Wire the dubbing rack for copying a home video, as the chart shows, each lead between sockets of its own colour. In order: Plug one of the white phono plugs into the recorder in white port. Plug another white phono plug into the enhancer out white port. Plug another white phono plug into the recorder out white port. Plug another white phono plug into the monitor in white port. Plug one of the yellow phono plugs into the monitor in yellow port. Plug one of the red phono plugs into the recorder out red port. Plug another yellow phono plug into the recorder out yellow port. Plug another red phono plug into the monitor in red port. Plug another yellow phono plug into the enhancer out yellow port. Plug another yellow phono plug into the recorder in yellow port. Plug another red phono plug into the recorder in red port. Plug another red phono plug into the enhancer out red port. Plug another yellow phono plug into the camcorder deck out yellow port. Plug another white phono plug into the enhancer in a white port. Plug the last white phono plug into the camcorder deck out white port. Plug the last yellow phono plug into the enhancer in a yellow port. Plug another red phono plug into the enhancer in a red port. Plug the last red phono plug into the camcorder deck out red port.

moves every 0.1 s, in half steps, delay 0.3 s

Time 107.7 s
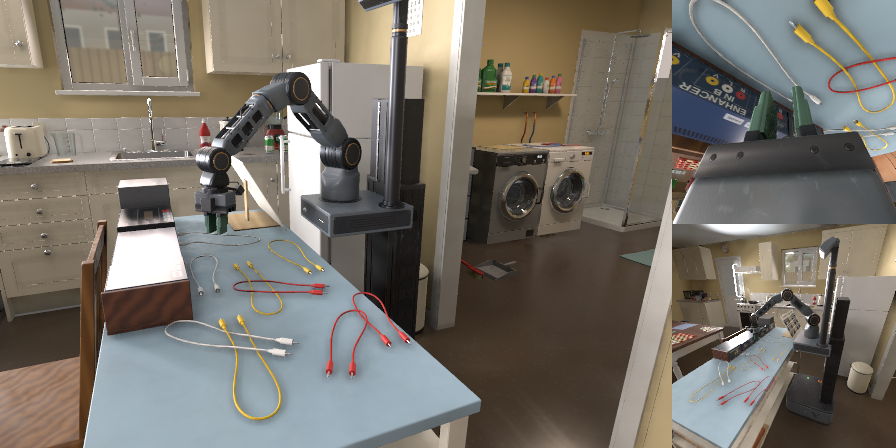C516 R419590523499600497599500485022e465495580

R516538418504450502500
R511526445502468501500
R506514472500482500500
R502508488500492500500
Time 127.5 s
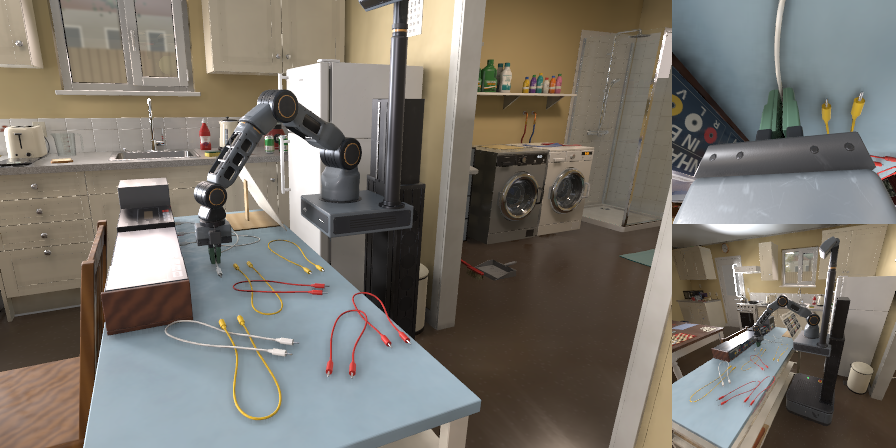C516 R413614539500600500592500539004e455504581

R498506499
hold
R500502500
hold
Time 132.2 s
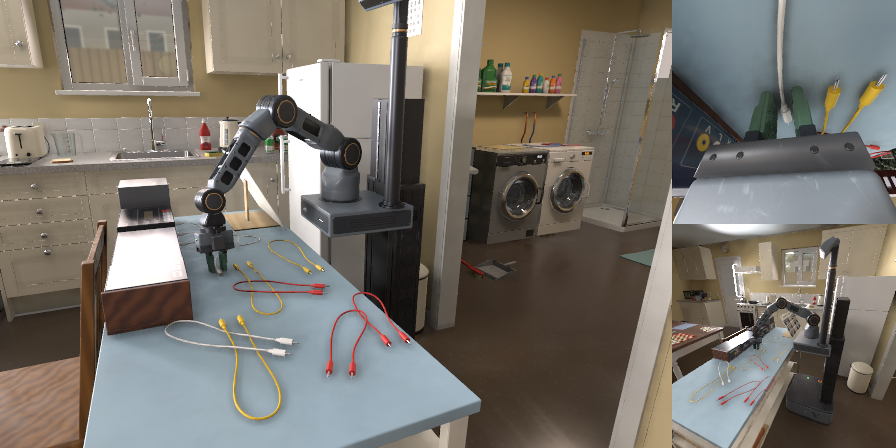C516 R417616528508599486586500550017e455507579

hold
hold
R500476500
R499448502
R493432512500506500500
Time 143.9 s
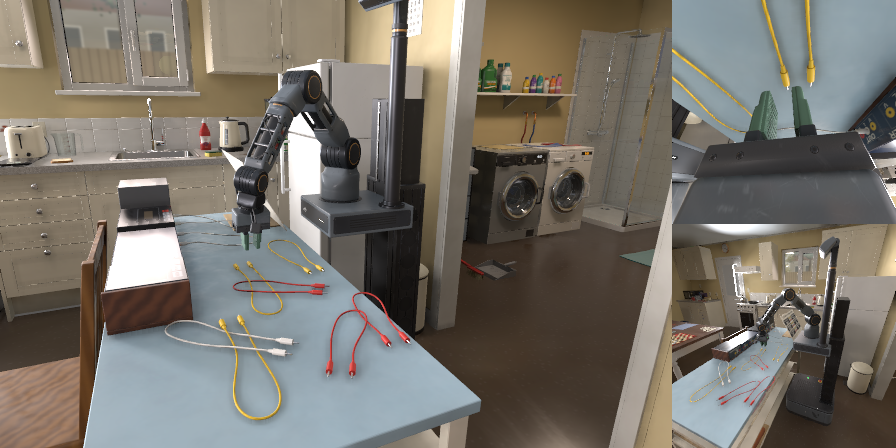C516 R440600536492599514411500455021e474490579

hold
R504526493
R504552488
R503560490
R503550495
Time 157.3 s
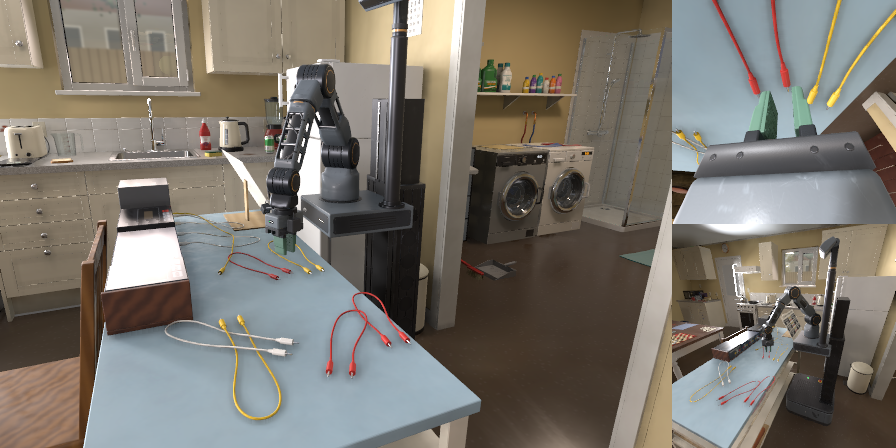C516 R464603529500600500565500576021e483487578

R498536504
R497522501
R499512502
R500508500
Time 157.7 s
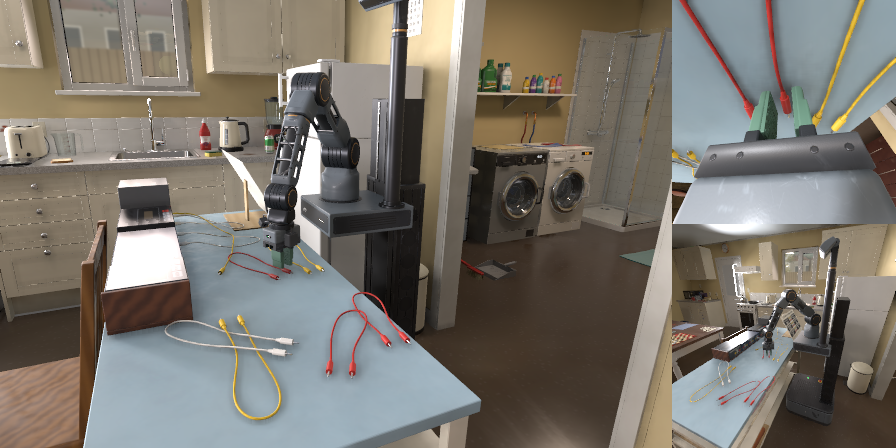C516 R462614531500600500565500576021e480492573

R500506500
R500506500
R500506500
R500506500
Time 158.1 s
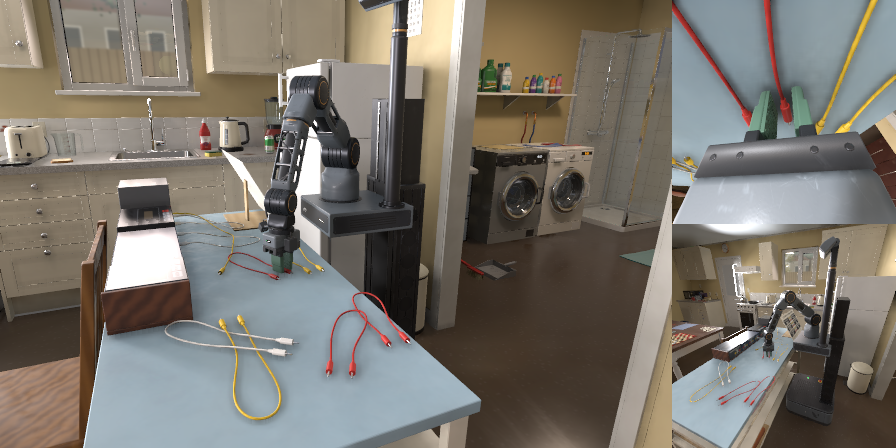C516 R462616531500600500565500576021e480494572

hold
hold
R500504500500498500500
R500504500500498500478
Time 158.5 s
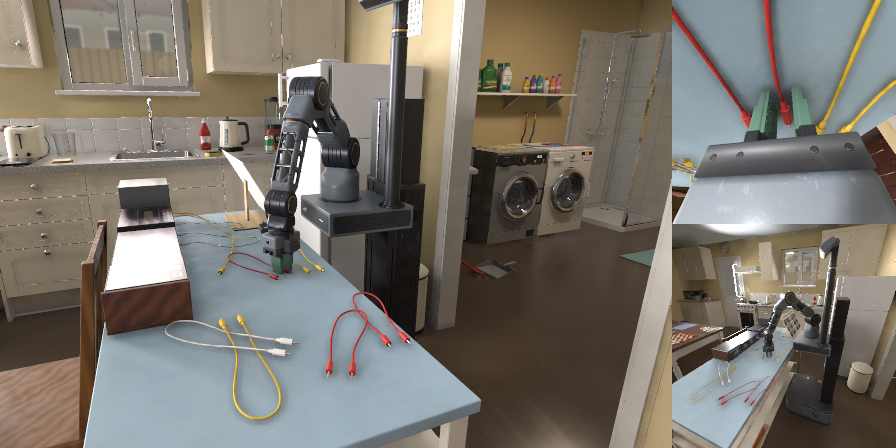C516 R462616531500600500565500576022e479494572

R500504500500500500500
hold
hold
hold
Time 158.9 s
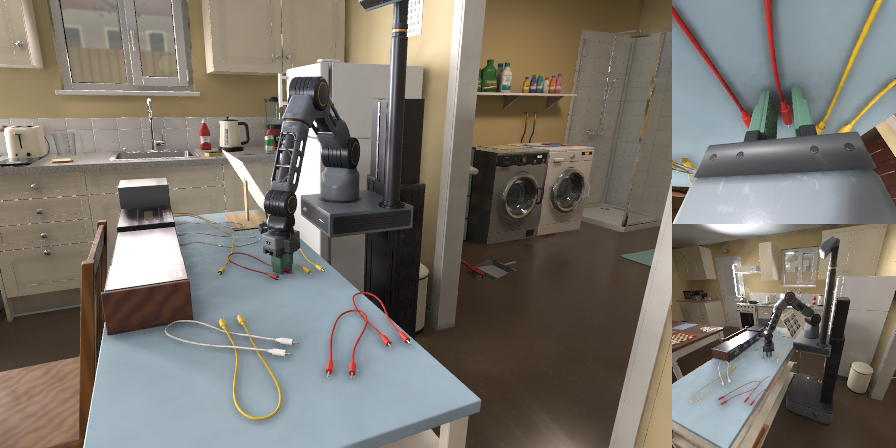C516 R462616531500600500564500576017e479494572

hold
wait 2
R500474500
R499444502
R490430511500506500500
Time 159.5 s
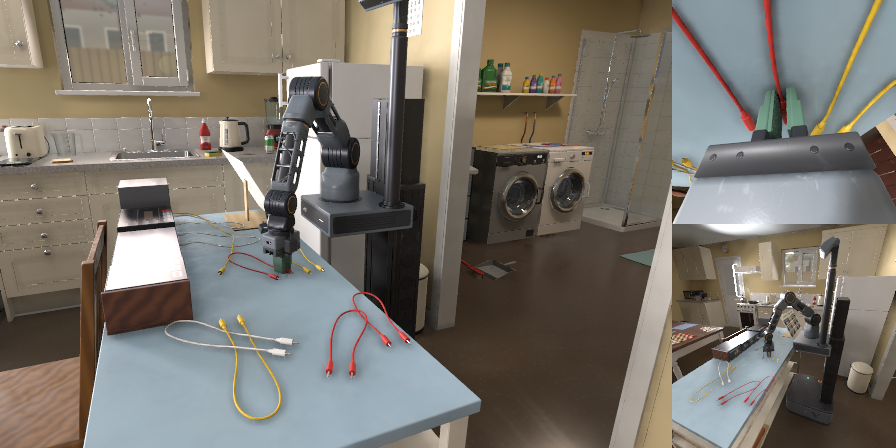C516 R462616531500600500564500576010e479494572

R476434524500514500500
R449458550500532500500
R421480576500548500500
R408496589501556498500
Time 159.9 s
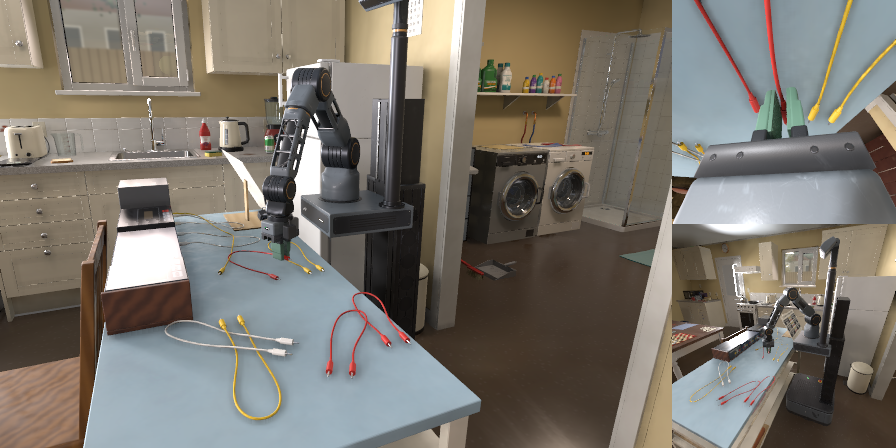C516 R460603533500600499568500573010e481486580

R407500591503556499500
R408500589502556501500
R407500591501556503500
R407502591502558501500
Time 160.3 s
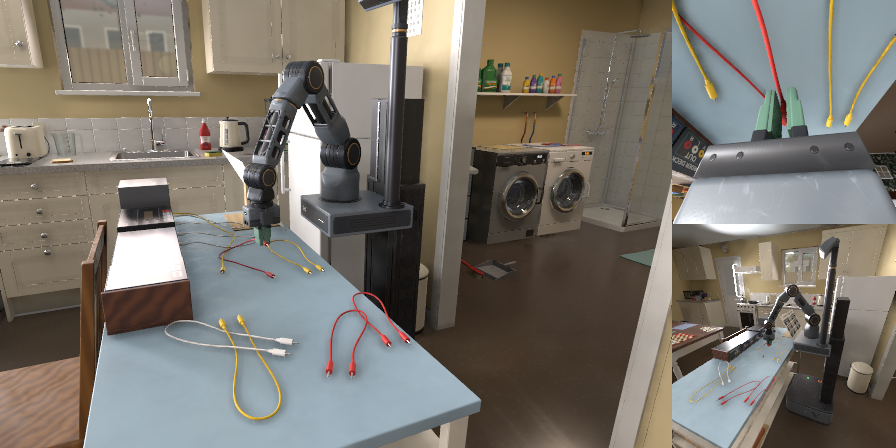C516 R441601551501600500591499542010e472482590

R406502593502558501500
R406500593502558501500
R406498593502558501500
R404500592502558501500
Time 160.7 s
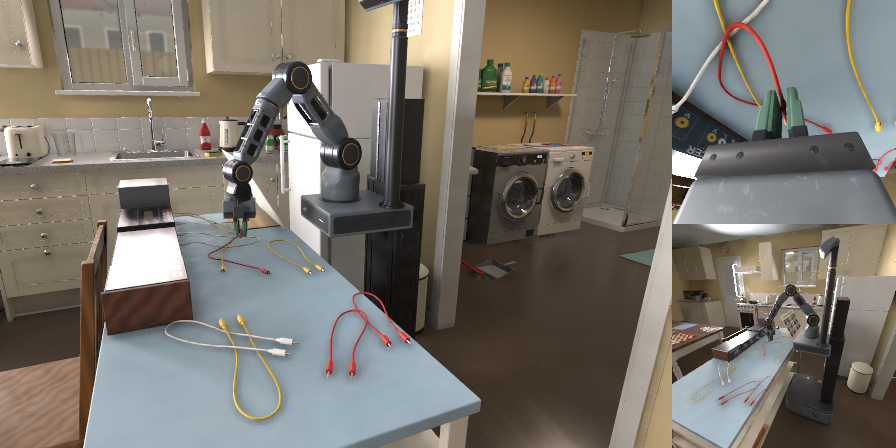C516 R421601570501600500600499500010e462483599

R406500593502556501500
R409500592502556501500
R406500593502558501500
R407500591502558501500
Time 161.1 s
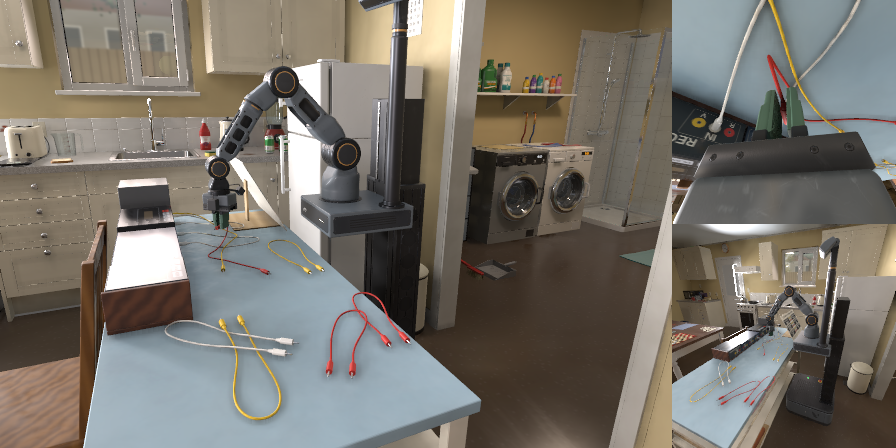C516 R401601590501600500591499459010e453487609

R407498591502558501500
R408498589502556501500
R412502580500550500500
R433512559499538502500
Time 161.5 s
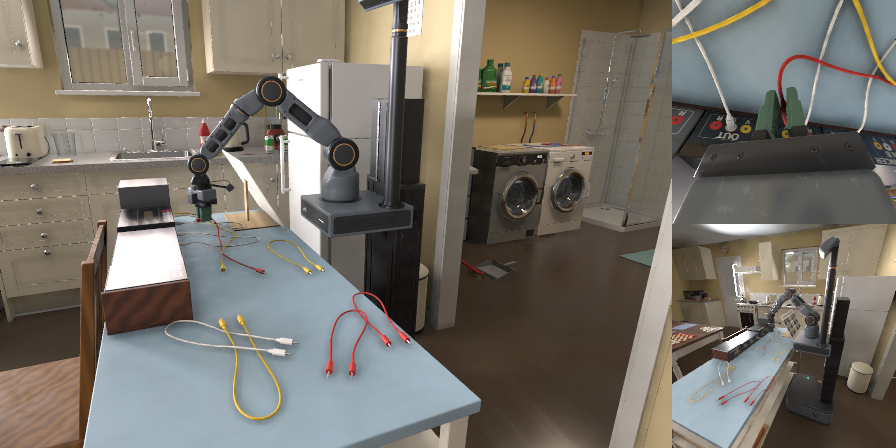C516 R381600610501600500565500424010e443494619

R456524536501524503500
R479530514502510501500
R491528500
R496518498
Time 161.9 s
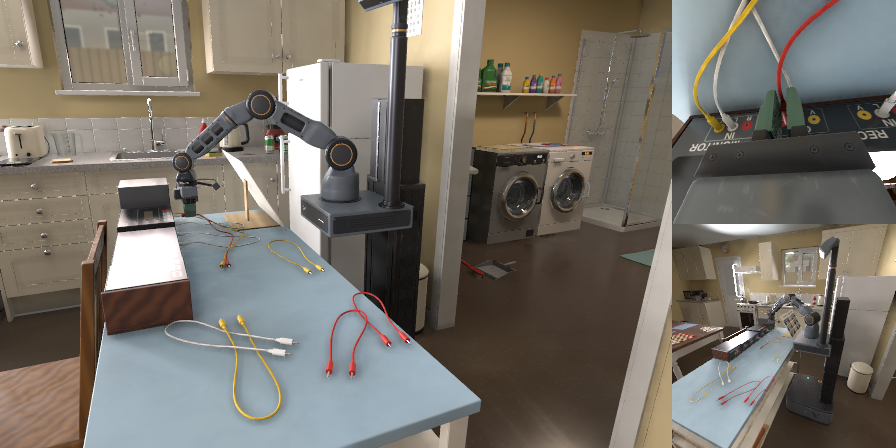C516 R366603623501600500540500408010e436505626

R500508500
R500504500
hold
hold
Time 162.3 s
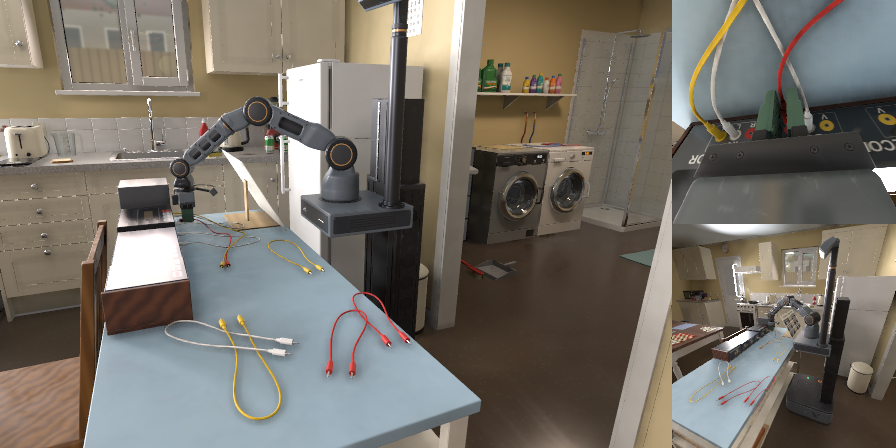C516 R365607623501600500539500408010e434508626

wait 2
R498500499
R495500497
R491500495
R489500494
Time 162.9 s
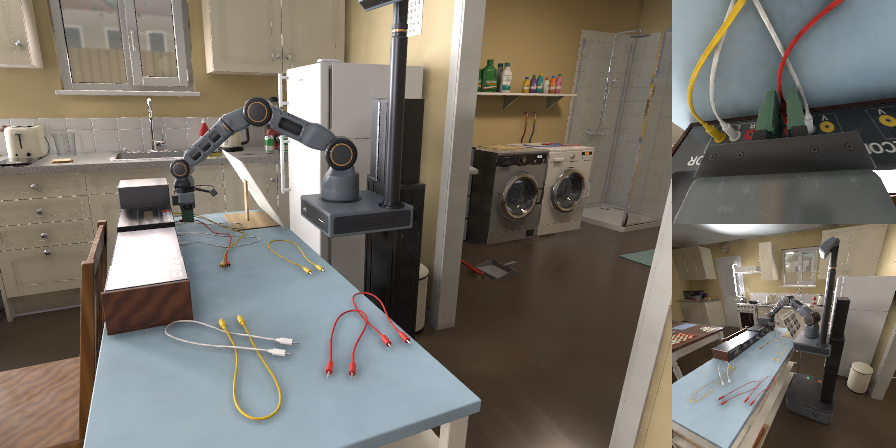C516 R365607623501600500539500408010e434509626

R491500495
R491500495
R491500495
R488498496
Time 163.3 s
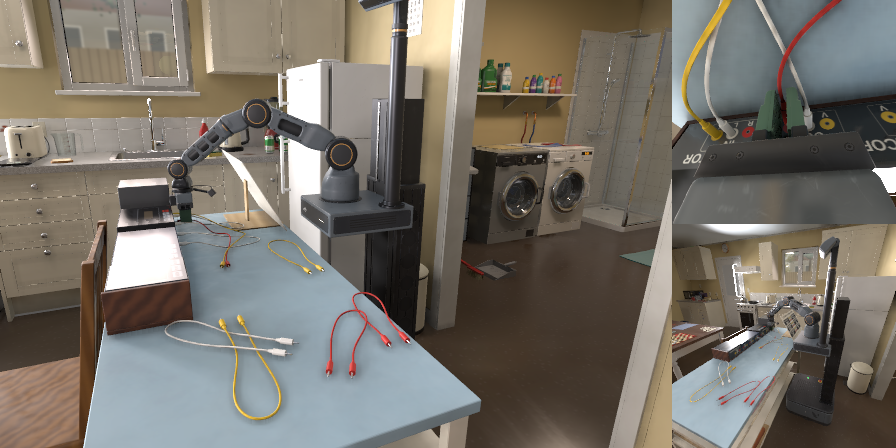C516 R363607622501600500539500408010e433511625

R487498495
R485498494
R485496494
R485496494
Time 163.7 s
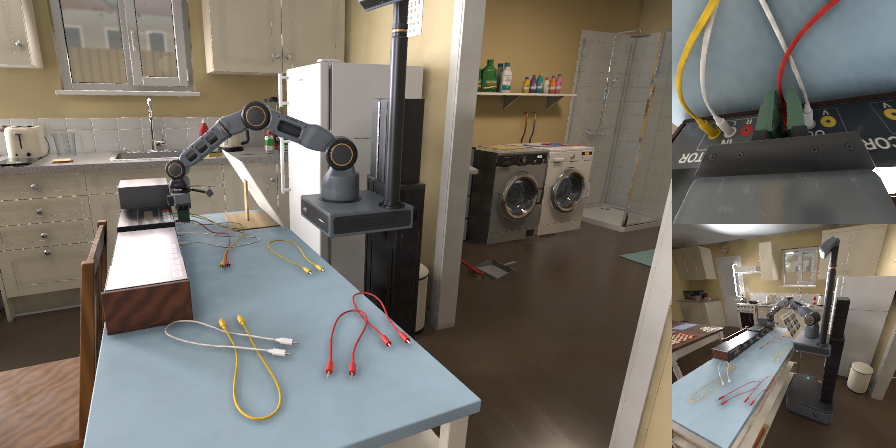C516 R361607621502600501539500408010e432513625

R483496493
R486498493
hold
hold
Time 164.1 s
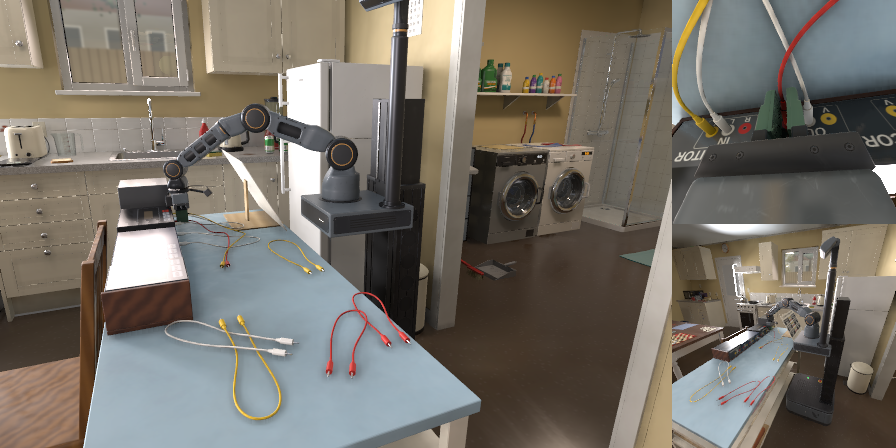C516 R360607621503600501539500408010e431514625

R489496494
R488496493
hold
hold
R495498497
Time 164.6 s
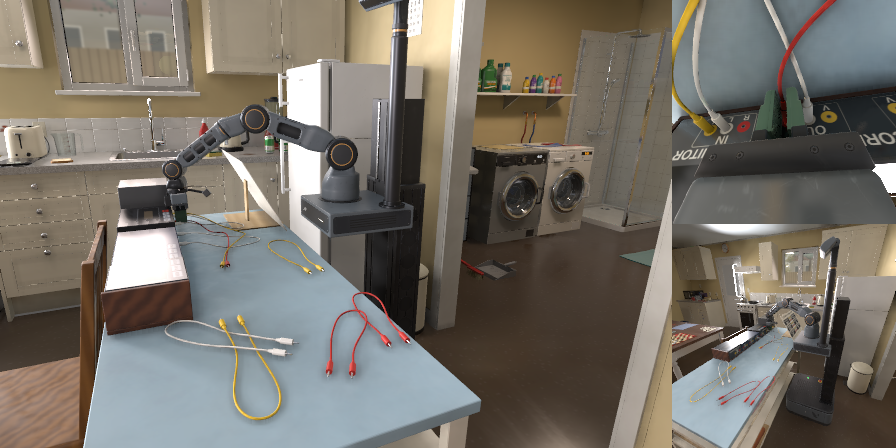C516 R359607621503600501539500408010e431515625

R500498500
R503496499
R502496501499500502500
hold
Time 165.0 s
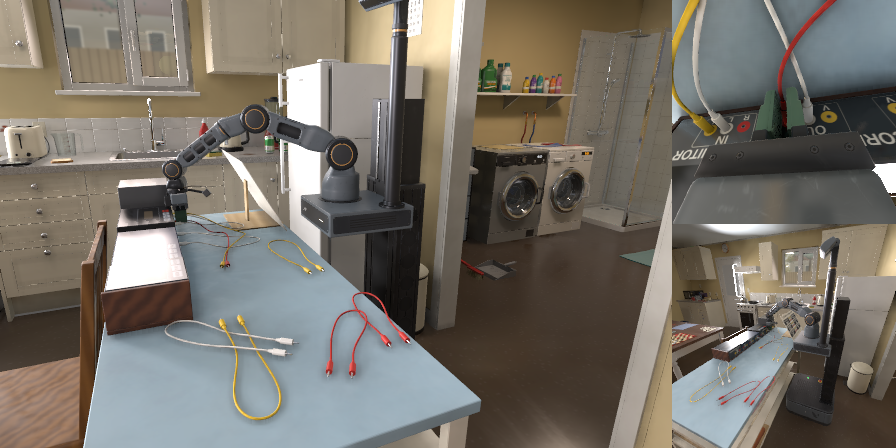C516 R359607621502600501539500408010e431514625

hold
R500498500500500500500
hold
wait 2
R502500501500500500510
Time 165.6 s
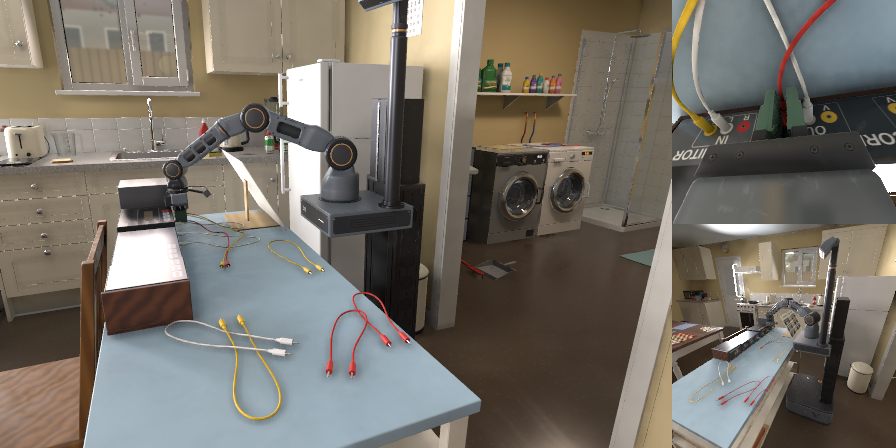C516 R359607621501600501539500408010e431514625

R502500501500500500507
hold
hold
hold
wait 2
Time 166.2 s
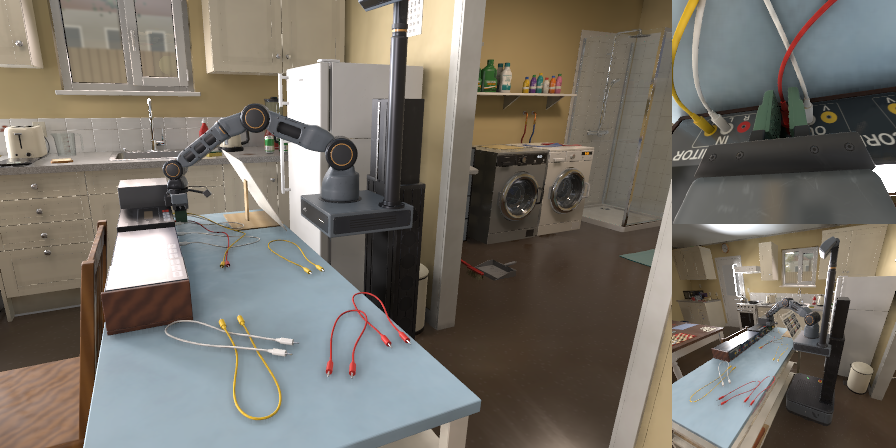C516 R360607621501600501539500408017e431514625

hold
R505472498499498502500
R514448494499496502505
R537456465500484500500
R558484433500472500500
R568498409500462500500
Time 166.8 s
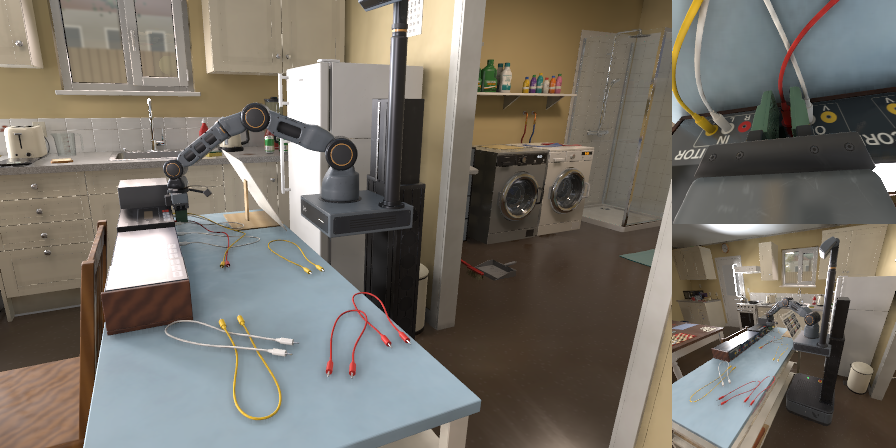C516 R360603621500600500540500408017e434509625

R572500402500456500500
R572502398500454500500
R569502399498454499500
R570500397498452499500
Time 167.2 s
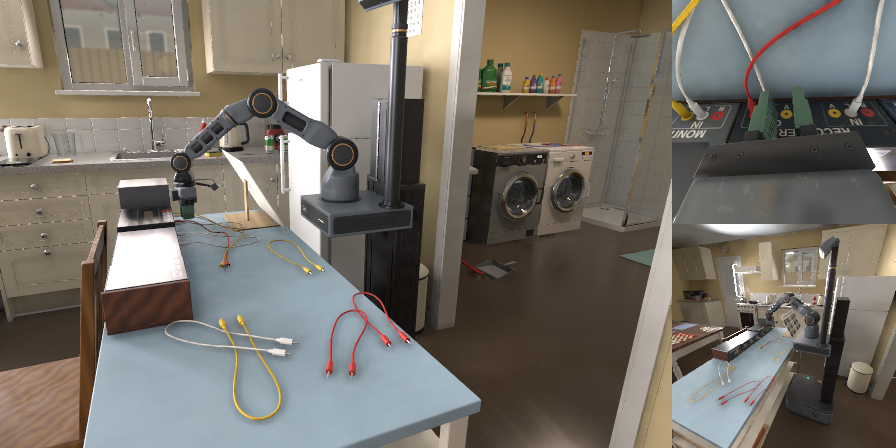C516 R373600606500600500559500419022e441498616

R569502394500452500500
R569502394500452500500
R568502396499452497500
R568500396499452497500
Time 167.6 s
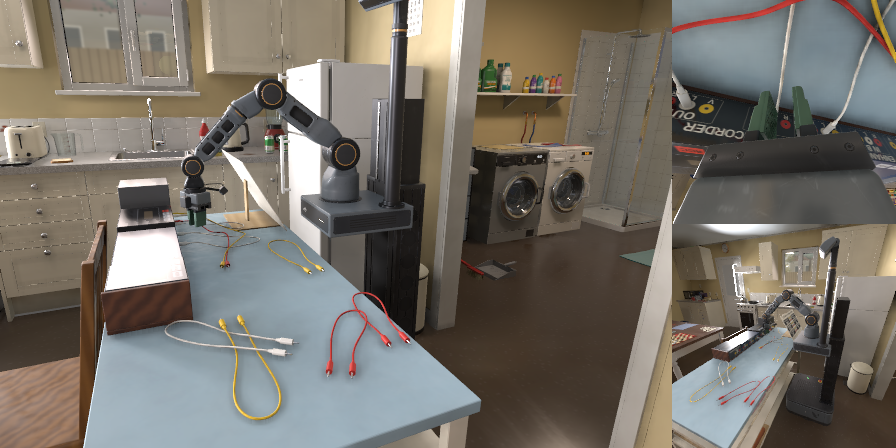C516 R388600584499600500584501445022e448493605

R568502398500454500500
R569502399500454500500
R564502405498456499500
R549502424498466499500
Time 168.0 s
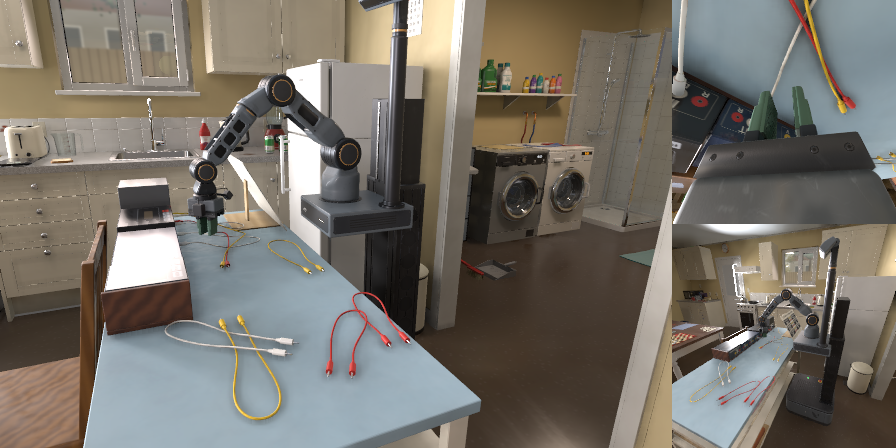C516 R404600561500600500598500478022e455492594

R533500450498478499500
R518500474498488499500
R507500490
R500500496
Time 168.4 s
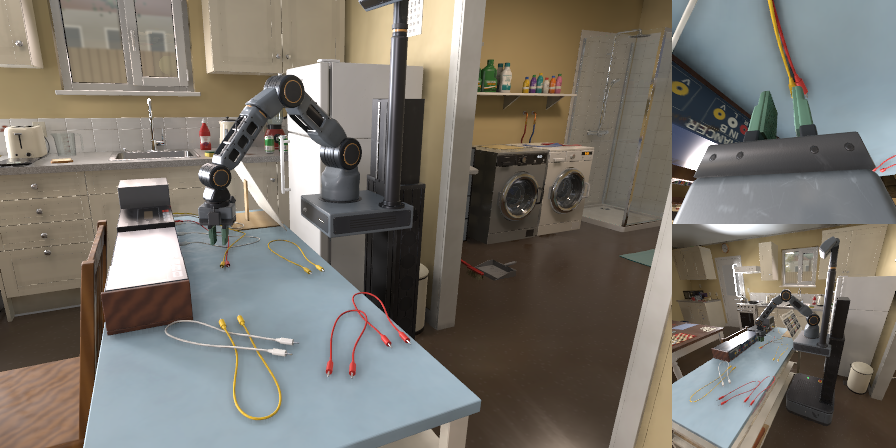C516 R416601543500600500600500507022e461493586

R499500497500500500500
R500500500
hold
hold
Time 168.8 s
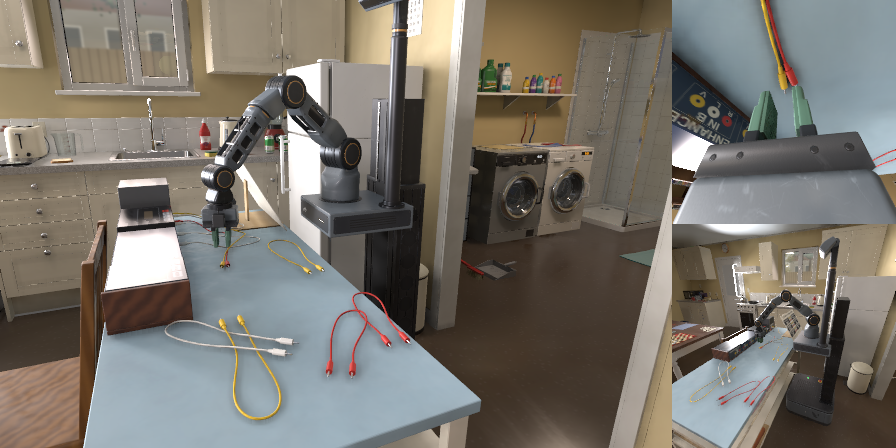C516 R418601540500600500599500511022e461493585

R499512484500500500496
R500526466500502500491
R500538457
R500540457500502500490
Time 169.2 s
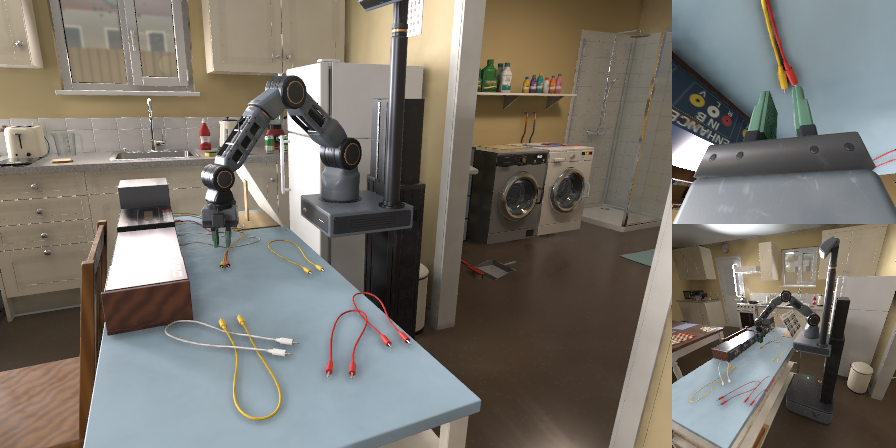C516 R418602539500600500599500511022e461494584

R500538470
R500534487
R499526497
R500520500
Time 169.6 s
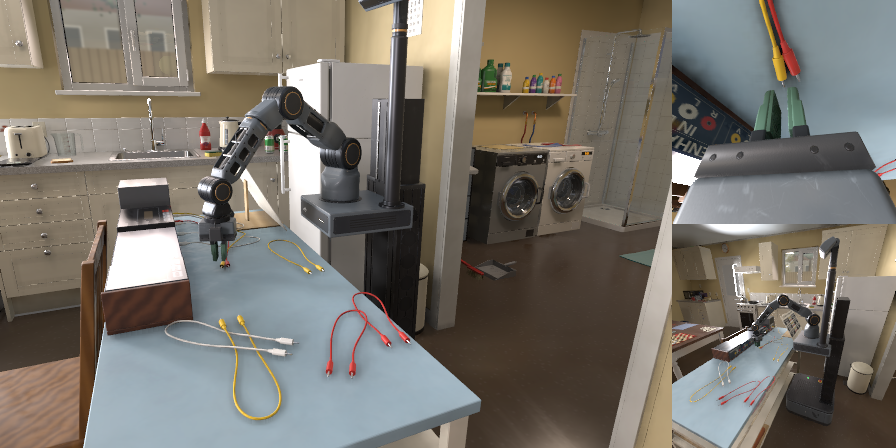C516 R418610531500600500600500509012e459503578

R500512500
R500508500
R500508500
R502508501500502500519
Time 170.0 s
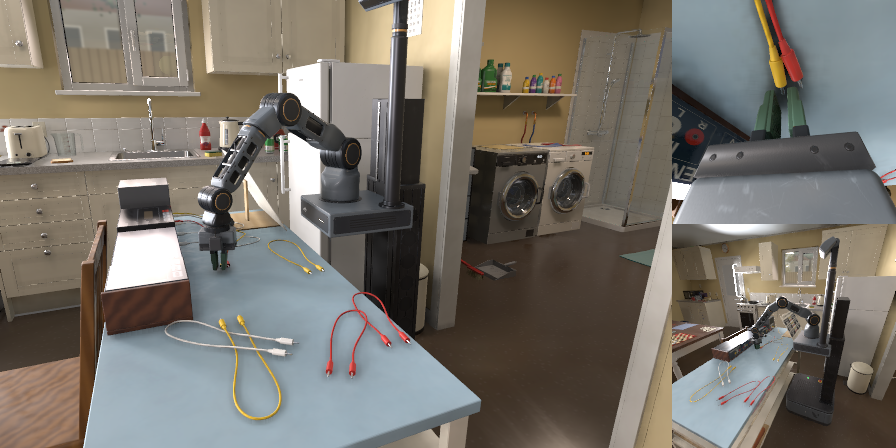C516 R418615530500600500600500509012e458506576

R506504501
R512500502500500500522
R515498501
R513500500
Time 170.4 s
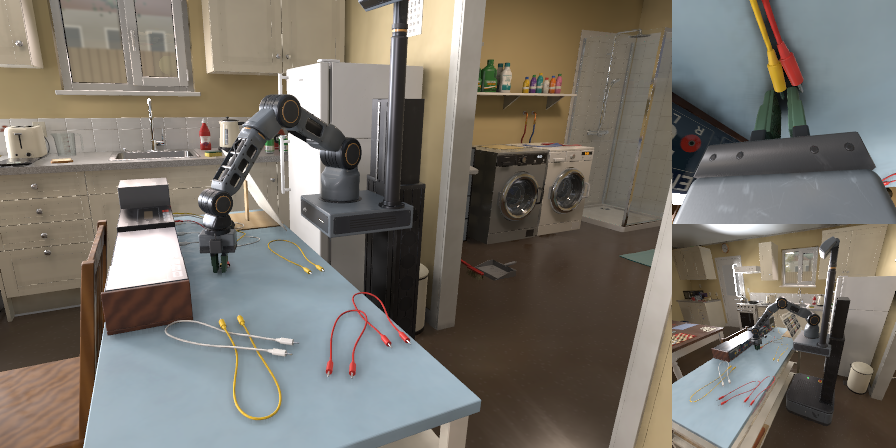C516 R418616530500600500600500508014e458507576

R509500500
R501500503500500500493
R492500516
R485500533500500500489
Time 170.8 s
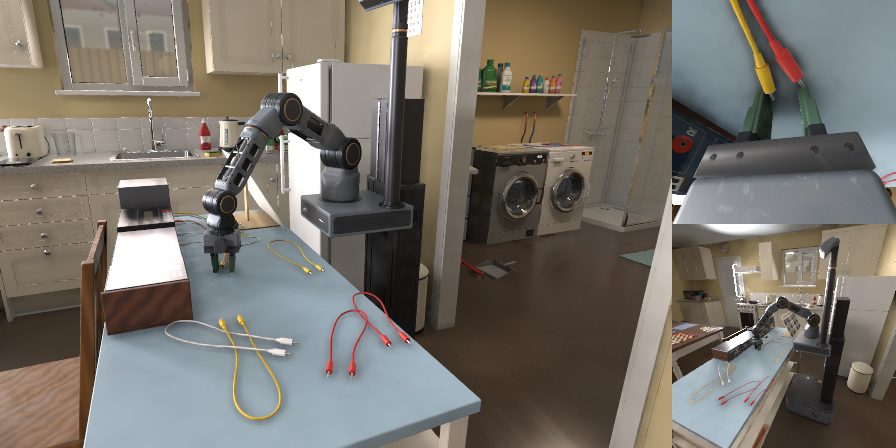C516 R421616530500600500600500509034e459505576

R486498540
R488498539500500500488
R491500538
R493500535
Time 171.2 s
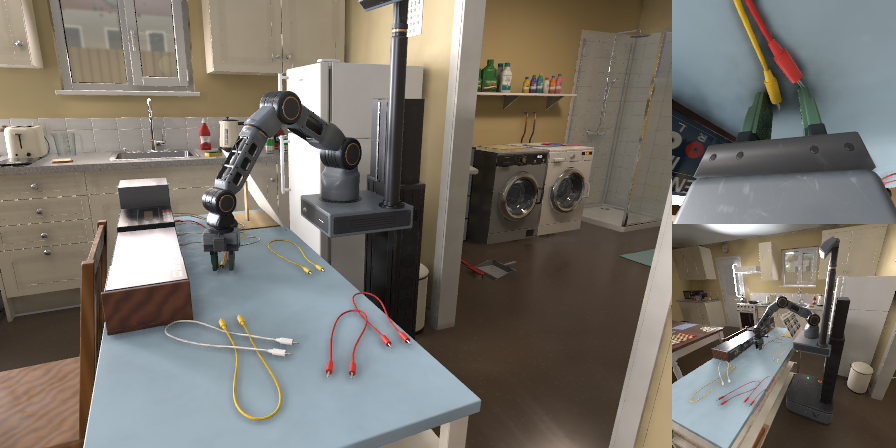C516 R418616537500600500600500509034e457504579

R497500523
R499500511
hold
hold
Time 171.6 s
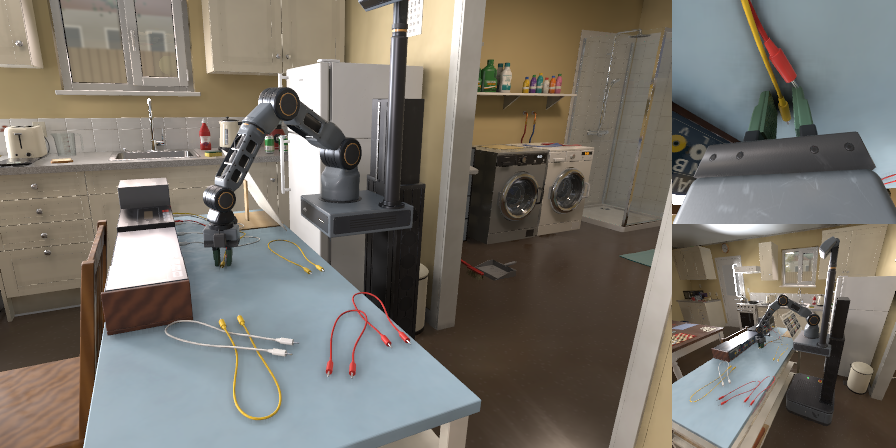C516 R417616543500600500600500509022e456501582

hold
hold
hold
R499500502500498500500
R499500502500496500500
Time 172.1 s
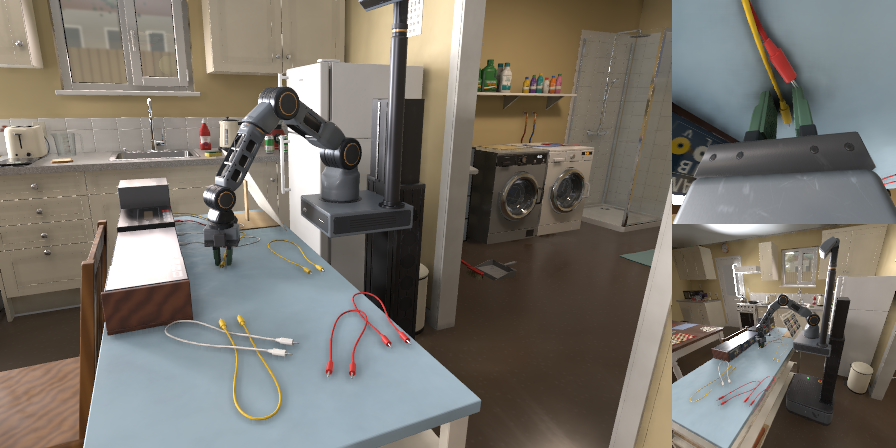C516 R417616543500600500600500509022e456501582

R500502500
R500504500
R500504500
hold
R500502500500500500478
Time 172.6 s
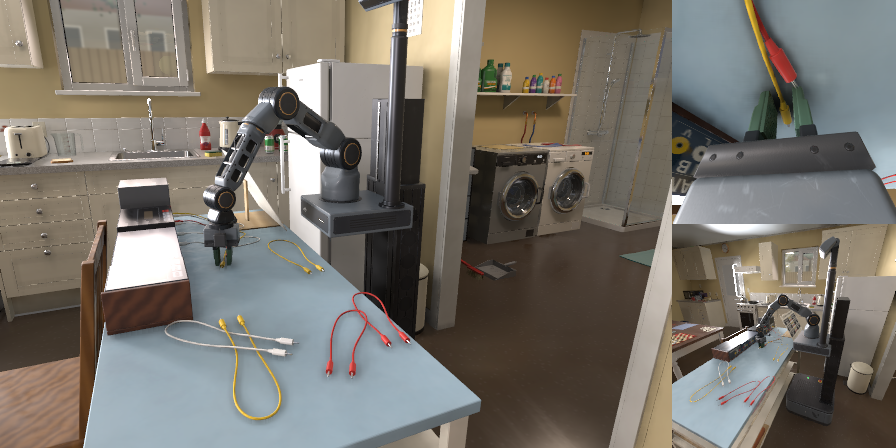C516 R417616543500600500599500510022e456502582

hold
hold
hold
hold
hold
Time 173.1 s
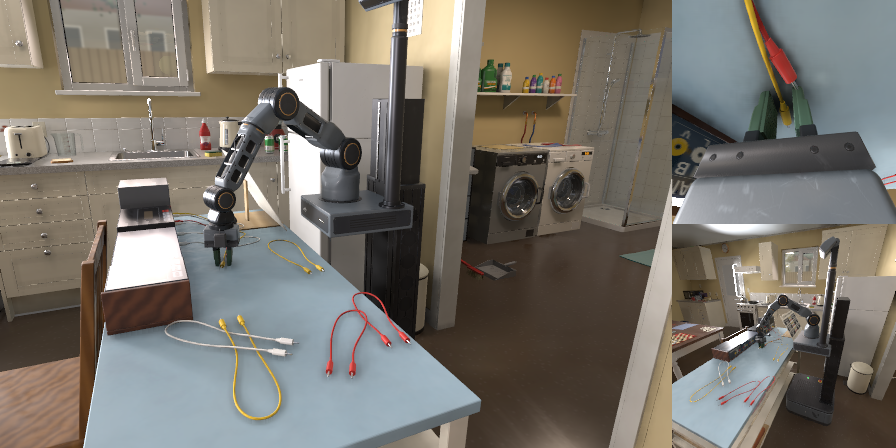C516 R417616543500600500599500511014e456502582

hold
hold
R497474501
R497446501
R496430507500504500500
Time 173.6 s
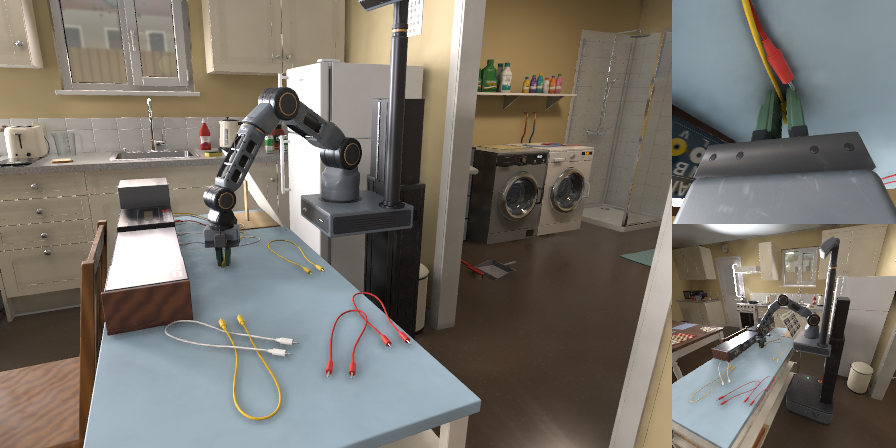C516 R417616543500600500599500511010e456502582

R490434519500510500500
R466456552500528500500
R446478585501544498500
R435492601501552498500
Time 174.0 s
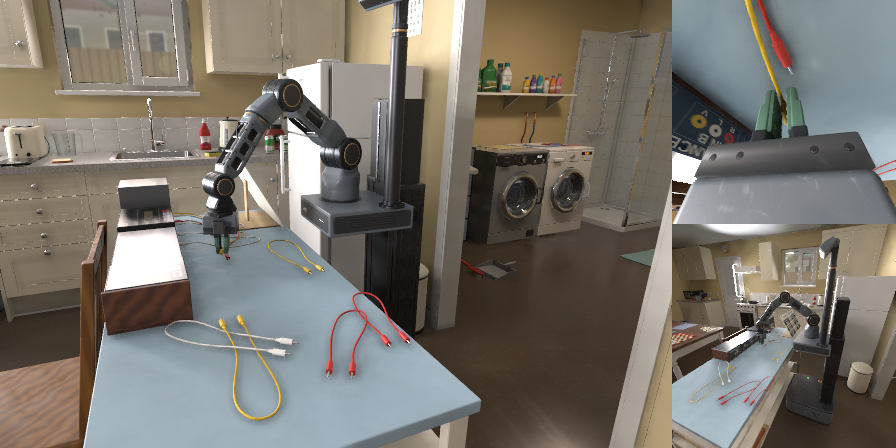C516 R416604545500600500600500507010e459494587

R437498602502554501500
R437498602502554501500
R437498602500554500500
R434500603500554500500
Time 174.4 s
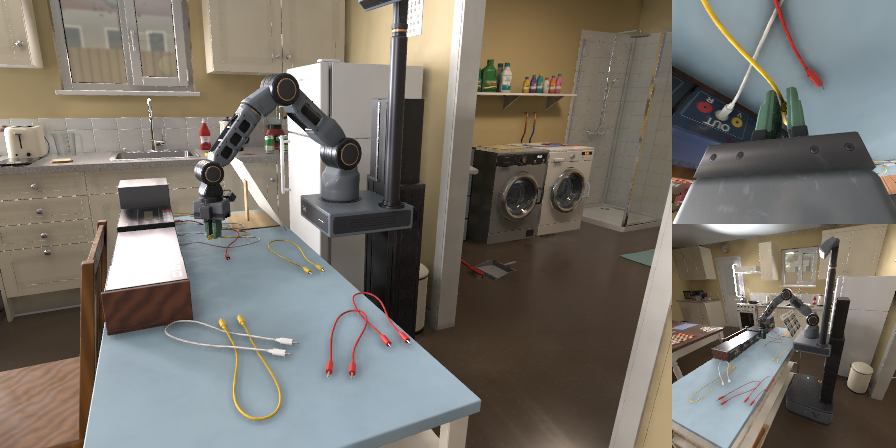C516 R402601568500600500594500466010e454491597

R434500603502554501500
R435500601503554499500
R434498599502554501500
R434500592502550501500
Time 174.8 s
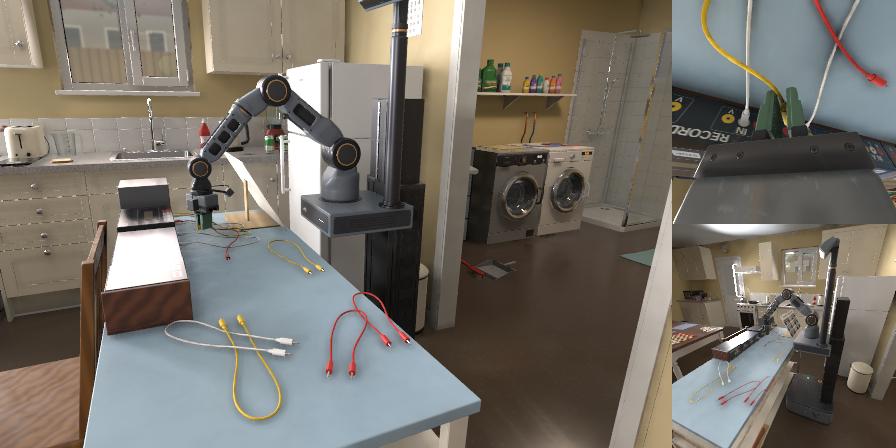C516 R389600587500600500576500435010e447493608

R435502581500544500500
R450514555500532500500
R468524531502518501500
R485530510502508501500
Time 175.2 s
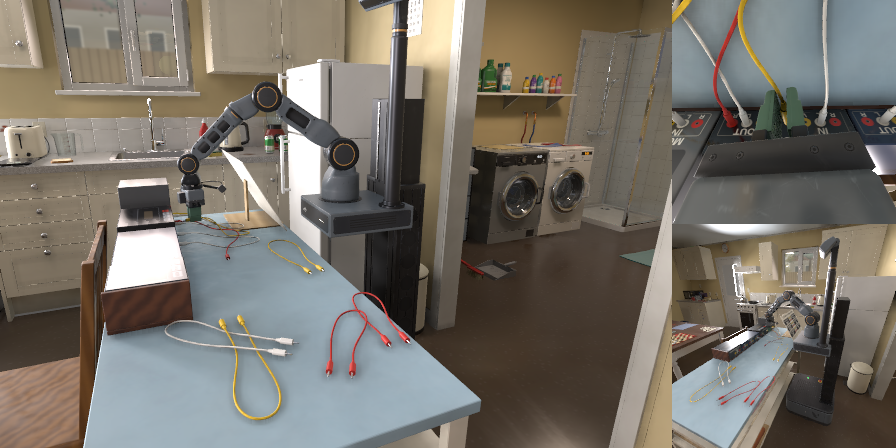C516 R375600607501600500547499412010e440499618

R495528502
R498518499
R498508499
hold
